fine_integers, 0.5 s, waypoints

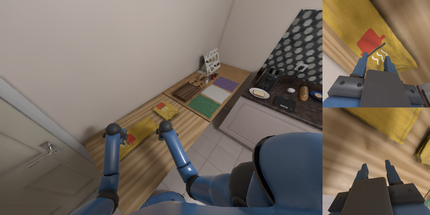R 507 -126 83, 30 4 -95, 89 -37 26, 48. L 544 145 83, 23 -4 -97, -91 36 -22, 46. Base. Camera 108 -21 819, 67 -18 -72, -26 -97 0
50728,-12550,8310,24549,16836,4078,4831,54425,14471,8310,-16716,24516,-2413,4623,0,0,0

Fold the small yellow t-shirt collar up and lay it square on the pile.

52459,-1675,6859,28904,11718,4638,4943,61280,12432,6863,-11556,28590,-889,4923,-9,13,2
